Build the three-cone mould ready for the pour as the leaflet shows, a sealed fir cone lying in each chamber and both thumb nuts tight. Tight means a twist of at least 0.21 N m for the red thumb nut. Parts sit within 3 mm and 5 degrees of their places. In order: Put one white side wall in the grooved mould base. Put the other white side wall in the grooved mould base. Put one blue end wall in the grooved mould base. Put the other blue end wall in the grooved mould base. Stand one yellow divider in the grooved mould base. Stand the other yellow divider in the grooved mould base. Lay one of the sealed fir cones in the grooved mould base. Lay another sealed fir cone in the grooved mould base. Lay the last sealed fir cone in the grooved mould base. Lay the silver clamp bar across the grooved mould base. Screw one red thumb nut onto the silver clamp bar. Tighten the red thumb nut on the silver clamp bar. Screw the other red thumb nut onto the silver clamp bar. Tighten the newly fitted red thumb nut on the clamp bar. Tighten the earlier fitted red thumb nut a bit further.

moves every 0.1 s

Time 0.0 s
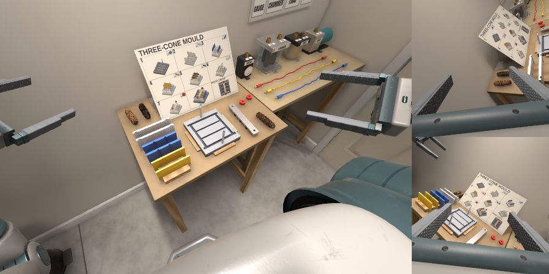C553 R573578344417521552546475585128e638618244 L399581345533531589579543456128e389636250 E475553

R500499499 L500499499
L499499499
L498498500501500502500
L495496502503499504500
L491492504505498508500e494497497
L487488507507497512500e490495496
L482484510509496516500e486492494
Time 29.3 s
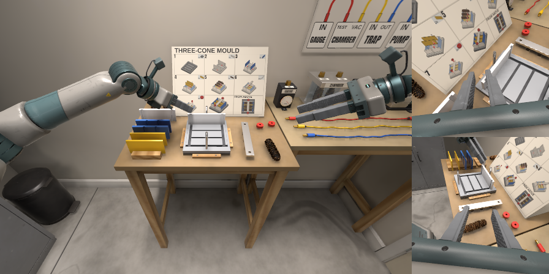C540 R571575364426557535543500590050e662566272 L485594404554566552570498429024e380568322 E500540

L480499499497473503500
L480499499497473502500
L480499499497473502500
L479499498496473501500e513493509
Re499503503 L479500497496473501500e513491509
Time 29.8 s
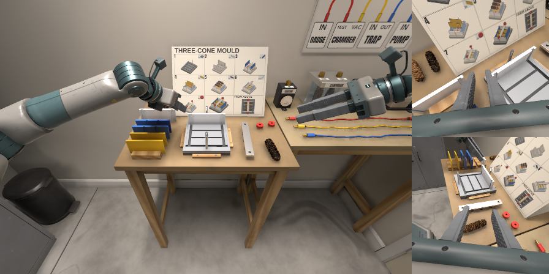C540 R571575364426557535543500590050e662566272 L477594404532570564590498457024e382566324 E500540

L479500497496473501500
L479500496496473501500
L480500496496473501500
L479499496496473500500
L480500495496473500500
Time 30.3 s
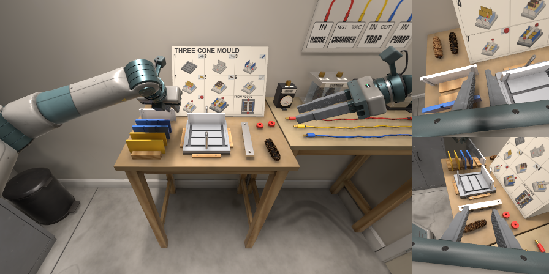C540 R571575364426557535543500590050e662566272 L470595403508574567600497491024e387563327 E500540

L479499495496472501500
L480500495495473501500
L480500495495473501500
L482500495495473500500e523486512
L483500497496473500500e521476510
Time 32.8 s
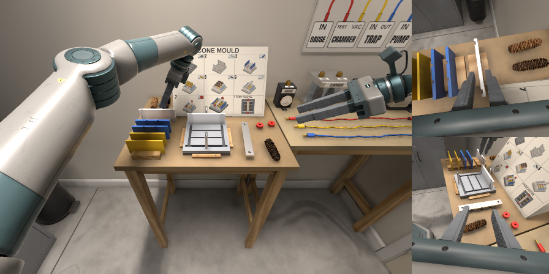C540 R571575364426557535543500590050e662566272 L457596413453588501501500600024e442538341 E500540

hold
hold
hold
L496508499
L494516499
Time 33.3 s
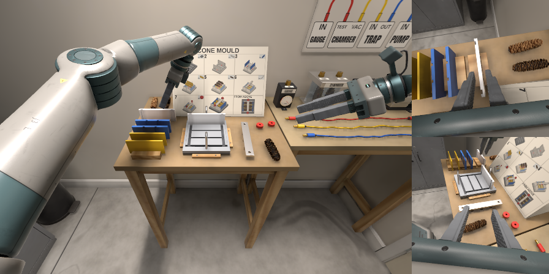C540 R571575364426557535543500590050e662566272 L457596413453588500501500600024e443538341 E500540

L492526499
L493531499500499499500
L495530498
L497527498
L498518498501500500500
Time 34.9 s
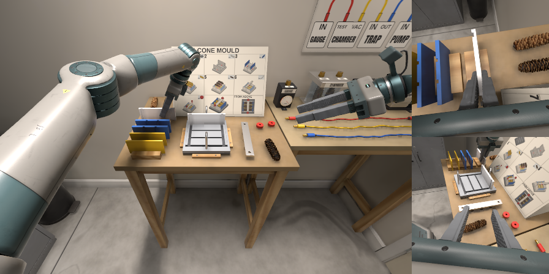C540 R571575364426557535543501590050e662566272 L455607413453588500500500600008e440544341 E500540

L502444496501507500500
L504451493500514500500
L506466491500520500500
L508482489499524500500
L510492489500526500500
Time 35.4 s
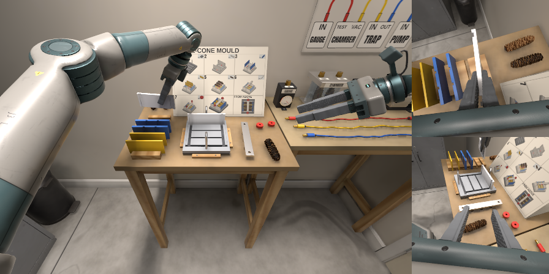C540 R571575364426557535543500590050e662566272 L457591412454588509518499598008e433534339 E500540

L510496489500526500500
L511498488500526500500
L511499488500527499500
L511499488499527499500
L511499488499527499500
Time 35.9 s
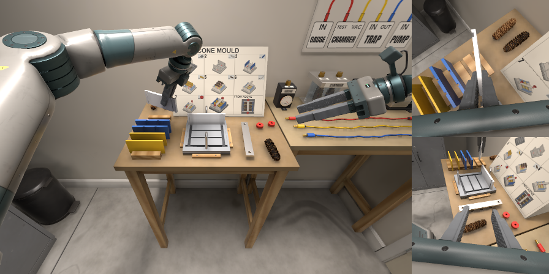C540 R571575364426557535543501590050e662566272 L461591408460588525551499586008e422531337 E500540

L512499488500526500500
L512499488500526500500
L513499488500527500500
L512499488500527500500
L512499488500527500500
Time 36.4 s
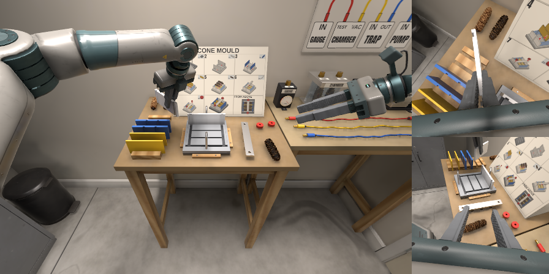C540 R571575364426557535543500590050e662566272 L466591404470588537578500563008e413530335 E500540

L512499487500527500500e479499493
L513499487500527500500e480499493
L513499487500527500500
L513499487500526500500
L513499486500526499500
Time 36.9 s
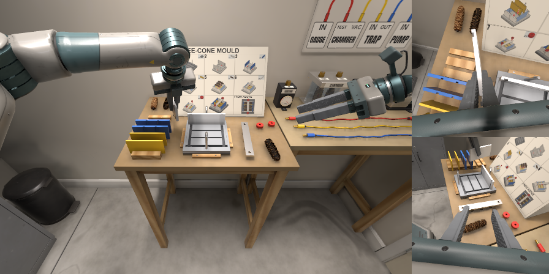C540 R571575364426557535543500590050e662566272 L472591399485588545595500532008e405529332 E500540

L513499486500527499500
L513499486500527499500
L513499486500527500500
L513499485500527500500
L513499485500527500500
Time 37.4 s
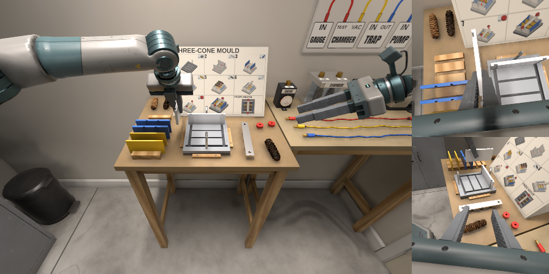C540 R571575364426557535543500590050e662566272 L477591394501588547600500497008e397531329 E500540

L513499485500527500500
L513499485500527500500
L513498484500527500500e486505494
L513498484500527500500
L513499484500526499500
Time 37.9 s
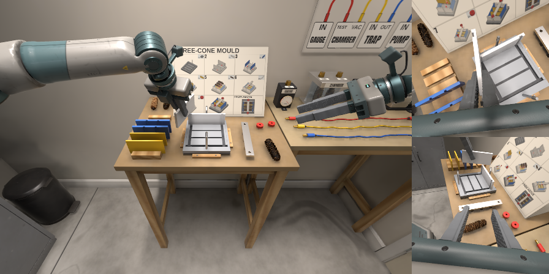C540 R571575364426557535543500590050e662566272 L482591389517588544593500462008e392533327 E500540

L513499484500526499500
L513499483500527499500
L513499483500527500500
L512498483500527500500
L512499483500527500500
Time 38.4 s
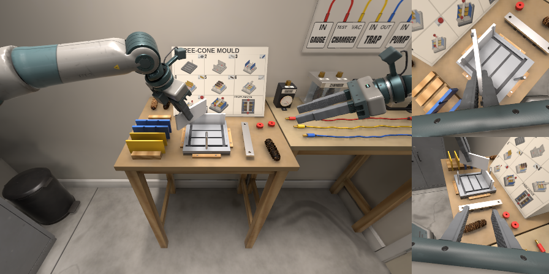C540 R571575364426557535543500590050e662566272 L487591383531588535574500433008e388537326 E500540

L512499483500527499500
L512499483500527499500
L511499483500527499500
L511498482500526500500e502509503
L511499482500526500500e505506504
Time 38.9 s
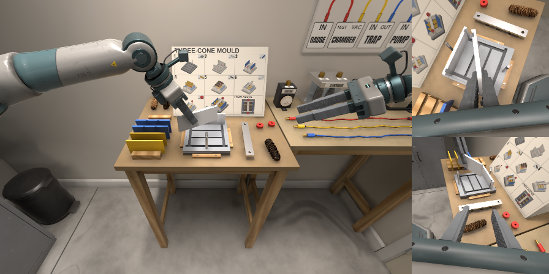C540 R571575364426557535543500590050e662566272 L492591377542588522546500411008e387541326 E500540

L511498482500527500500
L511499482500527500500
L510501482500527499500
L510511483500525499500
L508522485500521499500
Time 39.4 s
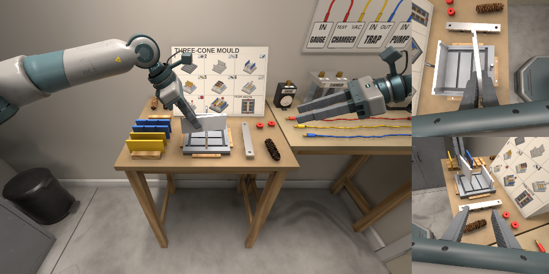C540 R571575364426557535543500590050e662566272 L497591371547588506513500401008e390544328 E500540

L505531489500515500500
L502533493
L501524497
L500514498
hold
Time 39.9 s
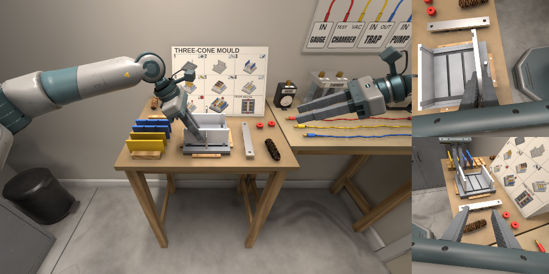C540 R571575364426557535543500590050e662566272 L498602368547588500500500400008e391551329 E500540

hold
hold
hold
L499500500
L499502500
L499505500
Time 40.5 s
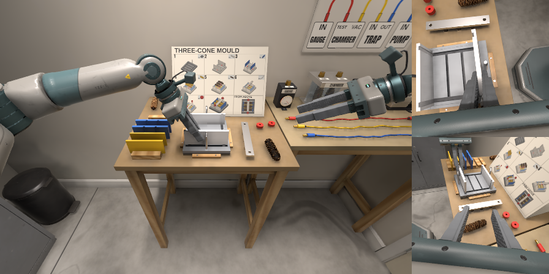C540 R571575364426557535543500590050e662566272 L498603368547588500500500400008e391551330 E500540

L499507499
L499509499
L499509499
L499510499
L499510499
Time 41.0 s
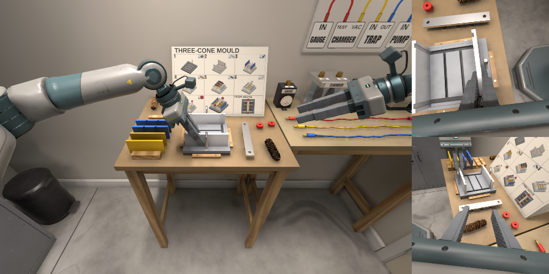C540 R571575364426557535543500590050e662566272 L498606368547588500500500400008e391553330 E500540

hold
L499504499
hold
hold
L499501499500500500516
hold
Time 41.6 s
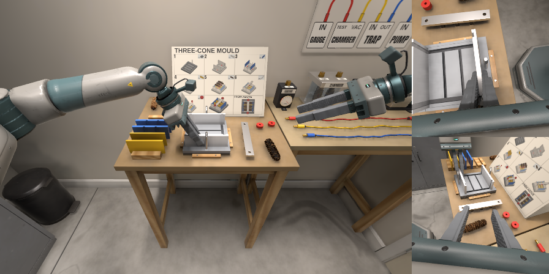C540 R571575364426557535543500590050e662566272 L498608369547588500500500400010e391554330 E500540

hold
hold
hold
hold
L499487499
L499475499
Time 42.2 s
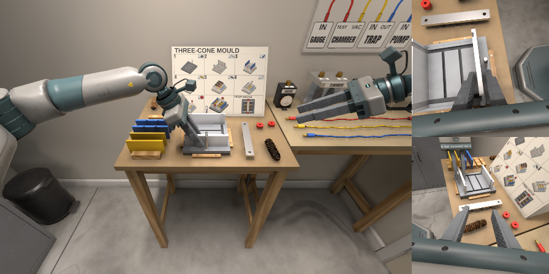C540 R571575364426557535543500590050e662566272 L498607368547588500500500400024e391554330 E500540

L497457500500500499500
L492447501500500497500e496476496
L479447506500500494500e482482488
L463456510500500490500
L449470515500500486500
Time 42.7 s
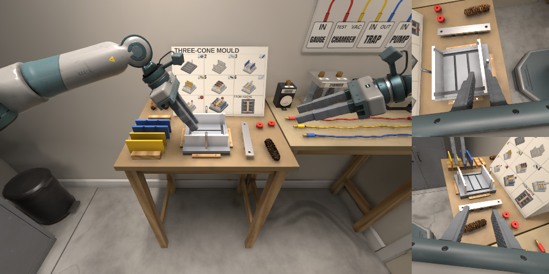C540 R571575364426557535543500590050e662566272 L492589371552585500500500400024e387547327 E500540

L441482517500500483500
L437490519500500482500
L436494520500500481500
L435495520501500482500
L436498520501500482500
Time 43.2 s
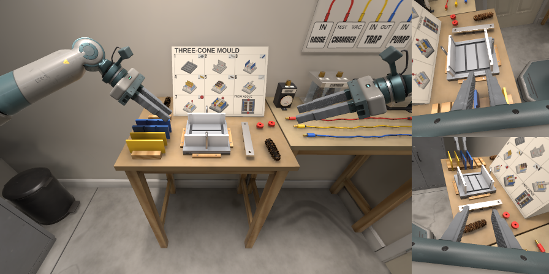C540 R571575364426557535543500590050e662566272 L469586378571571500500500400024e370557315 E500540

L441506518501500484500
L449516515500500486500e483525481
L465524510500500490500
L480526505
L492520502
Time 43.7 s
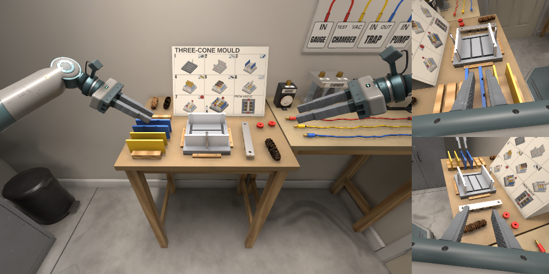C540 R571575364426557535543500590050e662566272 L453592383581559500499500400024e363567307 E500540

L497512500
hold
hold
hold
hold
L503508499
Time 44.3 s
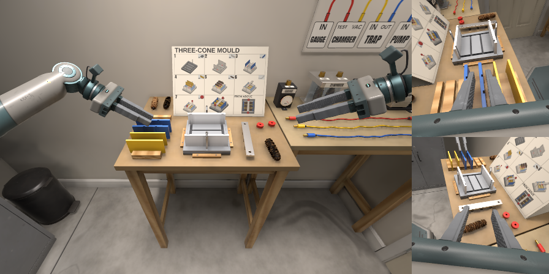C540 R571575364426557535543500590050e662566272 L453595383581559500500500400024e363568307 E500540

L505516499
L507526498
L505531499
L504530499
L502526499
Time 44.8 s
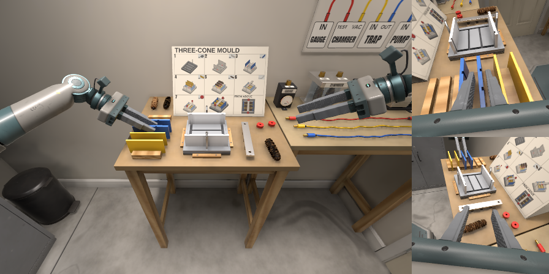C540 R571575364426557535543500590050e662566272 L455604383581559500500500400024e364572307 E500540

L501517499
hold
L499503499
L499501499500500500476
hold
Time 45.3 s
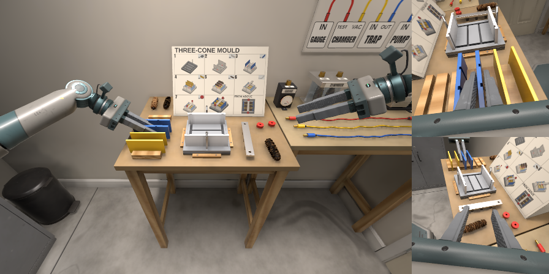C540 R571575364426557535543500590050e662566272 L455608383581559500500500400008e364575307 E500540

hold
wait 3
L500486499
L500471499
L503452500500496500500
L507443500500492500500e495472499
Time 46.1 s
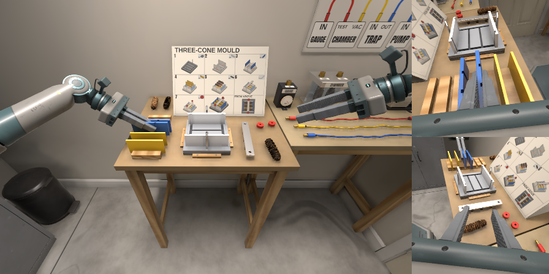C540 R571575364426557535543500590050e662566272 L455602383581559500500500400009e364572307 E500540

L512451501500485500500
L517467503500480500500
L520483504500476500500
L521492505500474499500
L521496505500473499500
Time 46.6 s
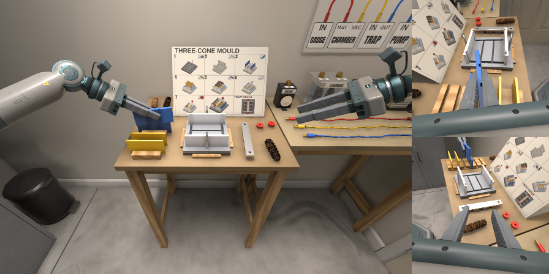C540 R571575364426557535543500590050e662566272 L461590385578560520525500403009e359564303 E500540

L521496504501473499500
L521497504501473499500
L521497503501473499500
L521497503500473499500
L520497503500473499500
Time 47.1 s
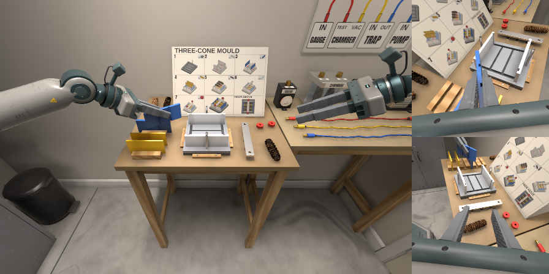C540 R571575365426557535543500590050e662566272 L469590387566560546557500418009e359559303 E500540

L520497503500472499500
L519497503500472499500
L519496504501472499500
L518496504501472499500e535500535
L517496503501472499500e541500538
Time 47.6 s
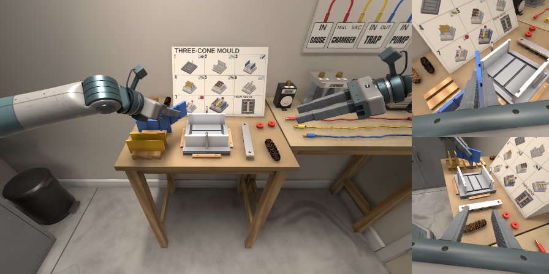C540 R571575365426557535543500590050e662566272 L476590389546560566582500443009e367558312 E500540

L517496503501471499500
L517496502501471500500
L517497501501472500500
L516498500500473500500
L515498500500474500500
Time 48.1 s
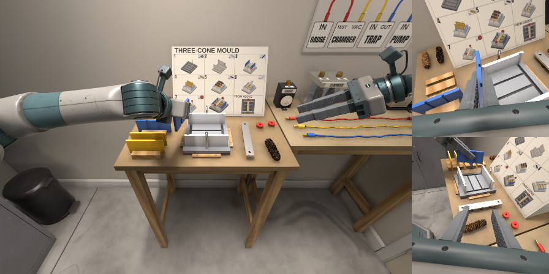C540 R571575364426557535543500590050e662566272 L483589390519559578597500476009e386558327 E500540

L513498499500477500500
L510498499500482500500
L506498498500488500500
hold
hold
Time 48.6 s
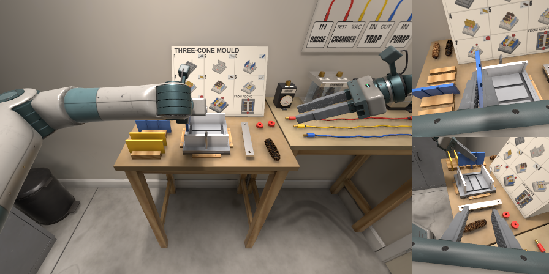C540 R571575364426557535543500590050e662566272 L487589390501559580600499499009e401557335 E500540

L499499499
Le500496500
hold
hold
hold
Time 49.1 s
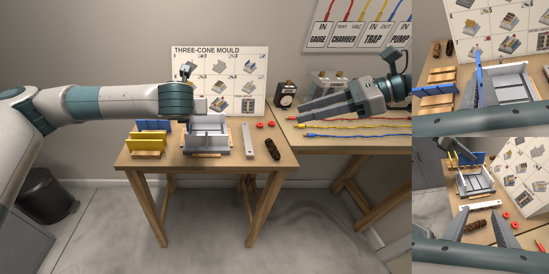C540 R571575364426557535543500590050e662566272 L487588390501559581600499500009e402555335 E500540

L499500499
L499502499501500500500
L499504499
L499507499
L499509499
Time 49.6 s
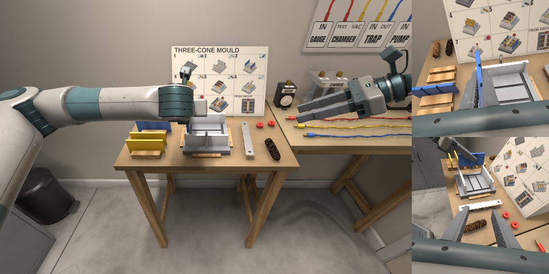C540 R571575364426557535543500590050e662566272 L487590390501559581600500500009e402556335 E500540

L499512499
L499518499
L499523499
L499527499
L499529498
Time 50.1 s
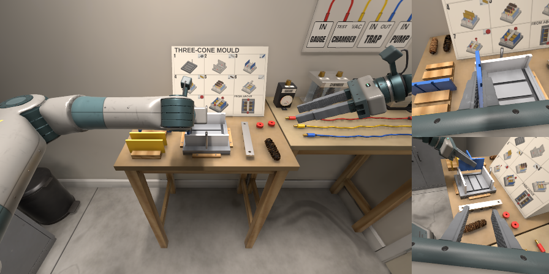C540 R571575364426557535543500590050e662566272 L487597390501559581600500500009e402561335 E500540

L499526498
L499522498
L499516499
L499512499
L499508499
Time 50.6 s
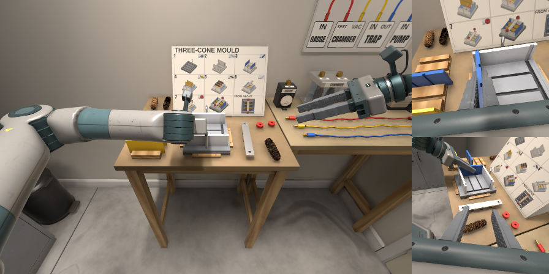C540 R571575364426557535543500590050e662566272 L487605390501559581600500499009e402567334 E500540

L500505499500500500500
hold
hold
L500500499500500500516
hold
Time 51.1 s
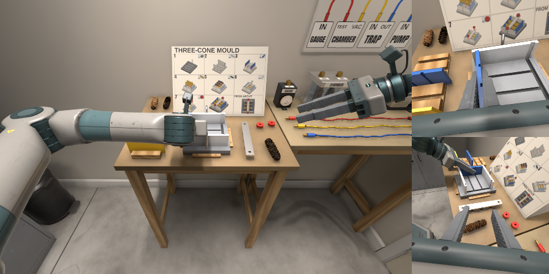C540 R571575364426557535543500590050e662566272 L487607390500559581600500499023e402568334 E500540

hold
hold
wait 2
R487501502500499500474 L499487499e500489501
R473503505500497500500 L498473499
R454506509500495500500 L498453499
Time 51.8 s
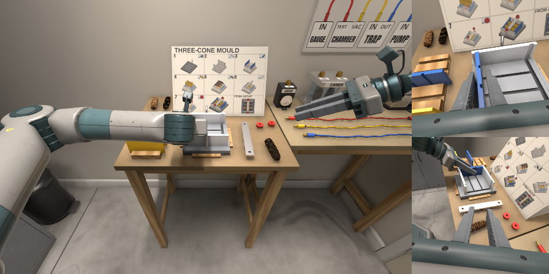C540 R569576365425557534542501591024e661567274 L487604390500559581600500499025e402566335 E500540

R441508512500494499500 L496441498500501500500
R432509514500493499500 L490437495500506500500
R427510515500493499500 L481441491500512500500e462464482
R425510516501493500500 L471456487500518500500
R424510516501493500500 L463471485500522499500
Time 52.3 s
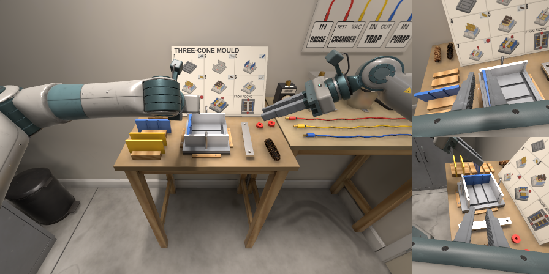C540 R545580371423558527534501594024e650571294 L483583388508559581600500490025e393553331 E500540

R424511516501493500500 L459484482500525499500
R425510516500493499500e450508554 L458490481500526499500
R425511516500493499500e447507552 L458493480501527499500
R425510516500493500500e445504549 L458494480501527500500
R425511515501493500500 L458494479501527500500
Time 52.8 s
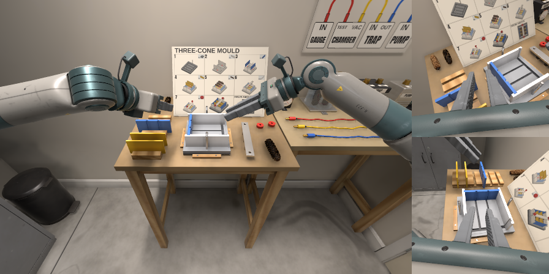C540 R517584377421558519524501597024e632575314 L468580382534559574591500458025e365554309 E500540

R425510515501493500500 L458493479501527499500
R426511515501493500500 L457493479500527499500
R426511516500493500500 L457492479501526499500
R426511516500493500500 L456492479501526499500
R426511516501493500500 L457492479501526499500
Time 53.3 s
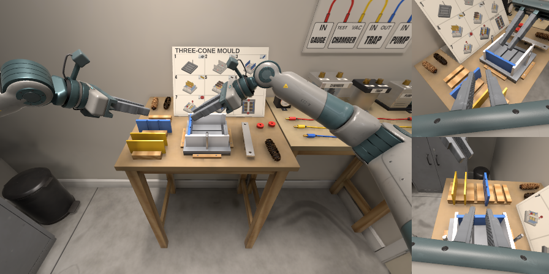C540 R489589384420559511514501599024e609577330 L452578374557559558571500430025e347555284 E500540

R427511516501493499500 L458492480501526499500
R427510516501493500500 L461492480501525499500
R429510516501493500500 L467492481501522499500
R433510514501493500500 L475493484501518499500
R443508512501494500500 L485495489501512499500
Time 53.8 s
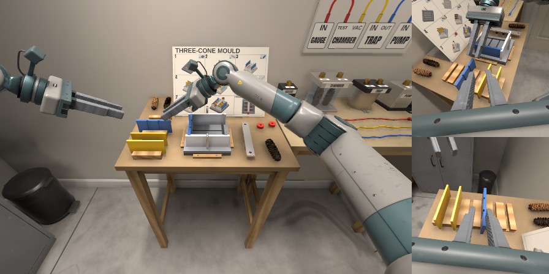C540 R461593390419559503504500600024e581577339 L437576367572557539547500412025e342557272 E500540

R455506509
R472504506500498500500
R486501503 L501498498
hold
hold
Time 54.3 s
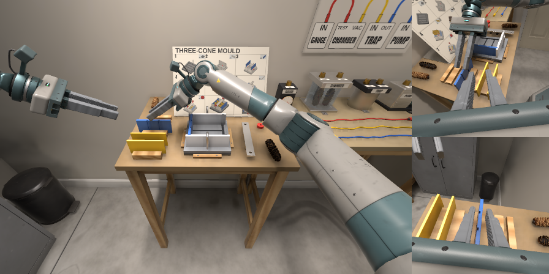C540 R449595393420559500500501600024e568576340 L435575366575557535542500409025e342558272 E500540

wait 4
R502498499 L502499499
hold
hold
R498507500
R495515500501501500500
R493526500
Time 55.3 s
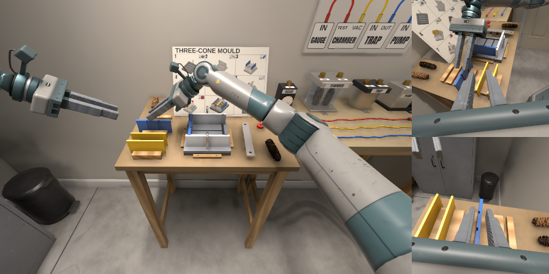C540 R448597393419559500500500600024e567576340 L435575366575557535542500409025e342558272 E500540

R495530500
R497530500
R499526499
R500518499
L501499499
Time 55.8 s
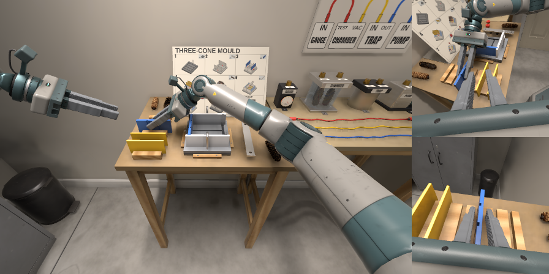C540 R447607394420559501501500600024e566582339 L435575366575557535542500409025e342558272 E500540

hold
R501500499500500500476
hold
hold
hold
hold
